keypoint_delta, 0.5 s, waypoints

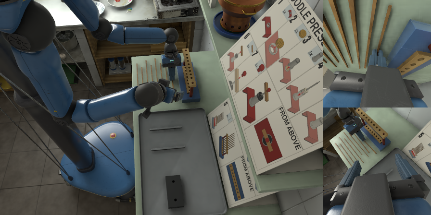R 16 741 580, 32 70 63, 89 -1 -45, 94. L 35 961 838, 3 94 -34, 99 0 11, 4. Base. Camera 978, -2 83 56, 100 2 0

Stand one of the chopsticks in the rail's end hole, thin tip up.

R500500500 L499482499497501501506502503 B500500500
